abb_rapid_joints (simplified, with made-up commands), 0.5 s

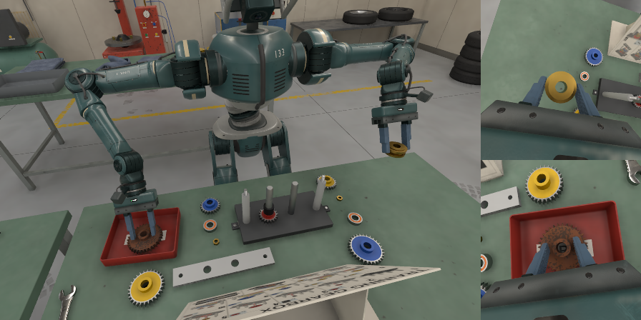R joints 97 94 -130 120 -135 36 48, 387 -424 835, 52 0 -85, 1 -100 0, 47. L joints 99 91 -96 137 68 -70 -130, 395 335 1009, 53 -1 -85, 0 -100 1, 56. Torso joints 401. Base. Camera 873 -216 1443, -77 14 -62, 21 98 -3
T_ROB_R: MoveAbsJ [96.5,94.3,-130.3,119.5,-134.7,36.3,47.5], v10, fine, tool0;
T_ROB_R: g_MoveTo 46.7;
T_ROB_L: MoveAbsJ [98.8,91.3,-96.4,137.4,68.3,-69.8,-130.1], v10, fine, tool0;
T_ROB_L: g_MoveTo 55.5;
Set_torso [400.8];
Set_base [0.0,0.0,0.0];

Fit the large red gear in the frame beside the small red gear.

T_ROB_R: MoveAbsJ [95.8,97.9,-121.9,122.9,-126.8,42.5,40.2], v80, fine, tool0;
T_ROB_L: MoveAbsJ [98.8,91.4,-96.4,137.5,68.1,-69.7,-130.0], v10, fine, tool0;
T_ROB_L: g_MoveTo 46.0;
Set_torso [402.2];
Set_base [-0.1,-0.2,0.0];
